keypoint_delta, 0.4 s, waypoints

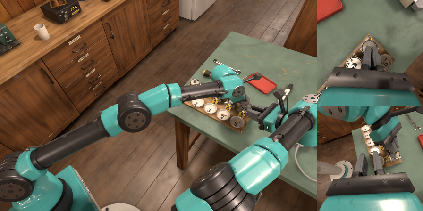R 298 667 443, -59 43 69, 76 0 65, 18. L 315 753 560, 60 80 -4, -6 -1 -100, 4. Camera 1692, -7 80 59, 100 9 0

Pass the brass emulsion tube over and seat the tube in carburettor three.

R500500500 L501515499498501505497501497
